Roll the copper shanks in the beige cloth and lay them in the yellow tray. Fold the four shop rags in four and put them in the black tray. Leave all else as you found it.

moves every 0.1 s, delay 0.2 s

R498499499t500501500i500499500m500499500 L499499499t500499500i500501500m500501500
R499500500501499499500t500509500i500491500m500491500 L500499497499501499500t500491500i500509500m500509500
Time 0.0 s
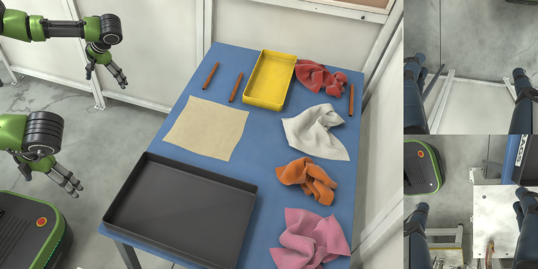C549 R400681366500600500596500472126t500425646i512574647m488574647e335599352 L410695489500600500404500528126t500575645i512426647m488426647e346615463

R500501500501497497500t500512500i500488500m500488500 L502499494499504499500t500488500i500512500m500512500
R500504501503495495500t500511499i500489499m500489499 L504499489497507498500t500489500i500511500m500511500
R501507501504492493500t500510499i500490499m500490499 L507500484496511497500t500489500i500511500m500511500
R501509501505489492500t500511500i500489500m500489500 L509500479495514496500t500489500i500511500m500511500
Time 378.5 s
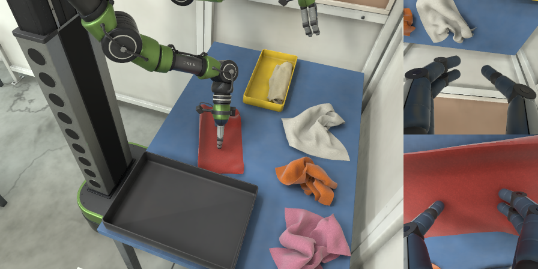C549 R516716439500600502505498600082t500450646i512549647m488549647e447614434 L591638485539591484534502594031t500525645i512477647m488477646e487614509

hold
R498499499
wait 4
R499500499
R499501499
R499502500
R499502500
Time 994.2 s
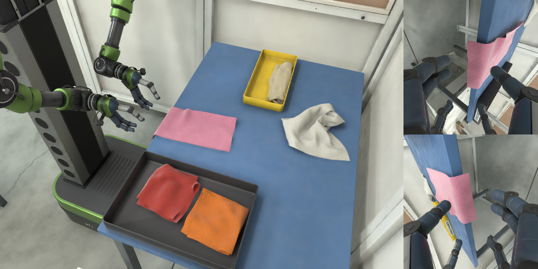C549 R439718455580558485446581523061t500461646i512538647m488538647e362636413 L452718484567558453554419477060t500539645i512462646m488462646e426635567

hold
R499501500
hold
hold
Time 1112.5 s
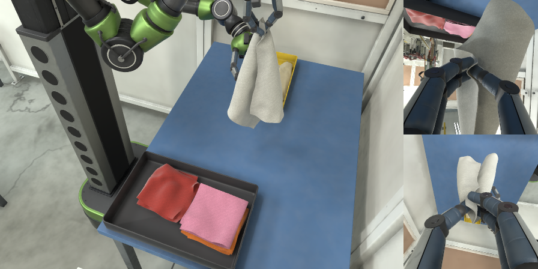C549 R537602426518598506403517518000t500497646i512504646m488505648e451614424 L533659446493551414600500492000t500506646i512497647m488497648e440624530

L499499499
L498499498
hold
hold
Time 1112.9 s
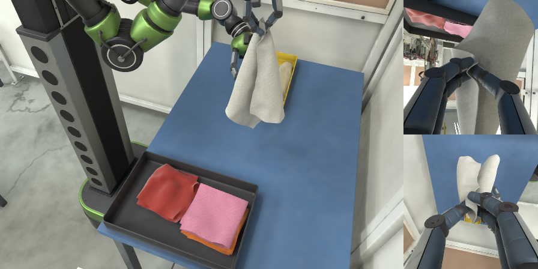C549 R537602426518598506403517518000t500497646i512504646m488505648e451614424 L533659446493551414600500492000t500506646i512497647m488497648e440624530

hold
L499499500
hold
hold
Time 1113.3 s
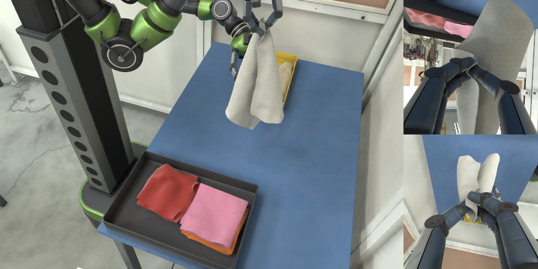C549 R537602426518598506403517518000t500497646i512504646m488505648e451614424 L533659445493551414600500492000t500506646i512497647m488497648e440624531

hold
hold
hold
hold
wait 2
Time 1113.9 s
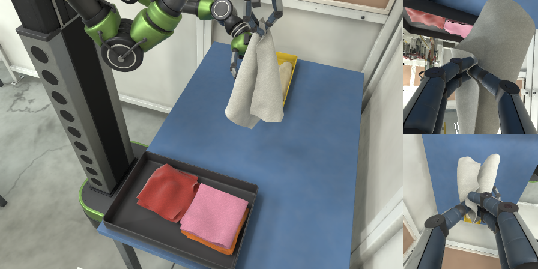C549 R537602426518598506403517518000t500497646i512504646m488505648e451614424 L533659445493551414600500492000t500506646i512497647m488497648e441624531

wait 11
R498499497 L500498501502500499500
R497499494500501499500 L501496502503500498500
R495498490 L503493503505500497500
R494499487499502498500 L504491504507501496500
R493499485499503498500 L505489506509501495500
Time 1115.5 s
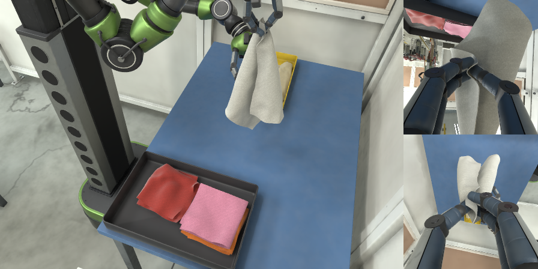C549 R537602425518598506403517518000t500497646i512504646m488505648e451614424 L533659445494553415600499492000t500506646i512497647m488497648e441624530

R493500483498503497500 L506488507510501494500
R493501483498503497500 L506487507510501493500
R493503483498503497500 L506487507510501493500
R492505484499503498500 L507487507510500493500
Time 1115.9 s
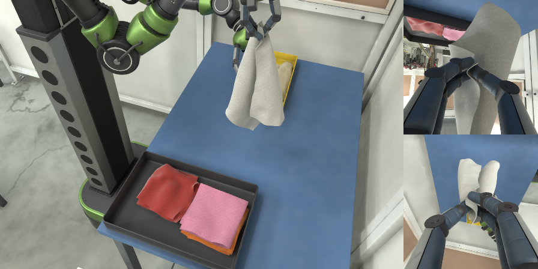C549 R535602420520598505404519521000t500497646i512504646m488505648e449615423 L535656447496560420599495491000t500506646i512497647m488497648e441624530

R492505484499503498500 L507488507511500493500
R492507485499503498500 L507487507511501493500
R493508486498503498500 L506487507511501493500
R493509487498503497500 L506487507511501493500
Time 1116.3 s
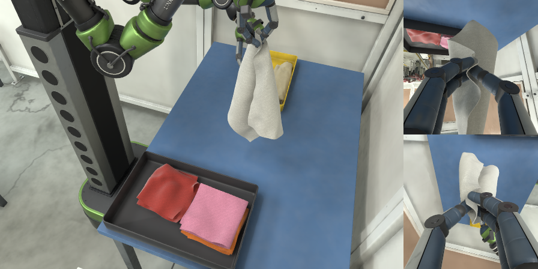C549 R534604415523597503405522524000t500497646i512504646m488505648e445617421 L538652450500569428599488489000t500506646i512497647m488497648e443624530

R493510488498503497500 L506487507511501493500
R493511489499503497500 L506487507511501494500
R493512491499503498500 L507487507510501493500
R494513492499504498500 L507488507510501493500
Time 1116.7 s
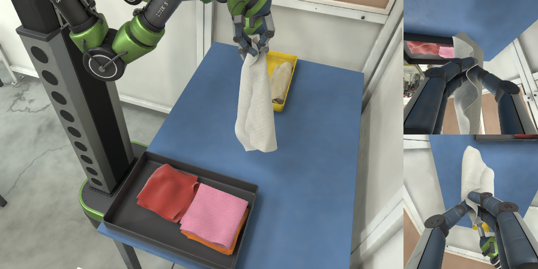C549 R532607410526597500407525526000t500497646i512504646m488505648e440619421 L540648452505577437597482486000t500505646i512497646m488497648e444624529

R494514493499504498500 L507488507510501493500
R495515494498503497500 L506487507511501493500
R495516495498503497500 L506487507511500493500
R495517496498503497500 L506487507511500493500
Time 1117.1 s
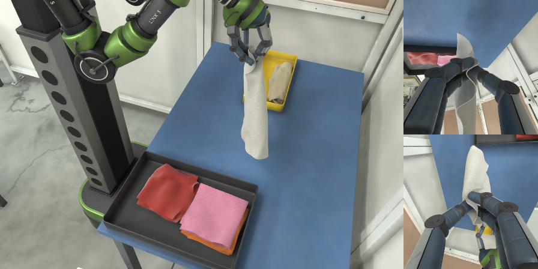C549 R530611407528596498409527530000t500497646i512504646m488505648e435621421 L543645455511583446596476483000t500505646i512497646m488496648e447624528

R495517497499503497500 L506488507511501494500
R496518499499503497500 L506488507511501494500
R497518500499503497500 L507488507510501493500
R497519502499503498500 L507488507510501493500
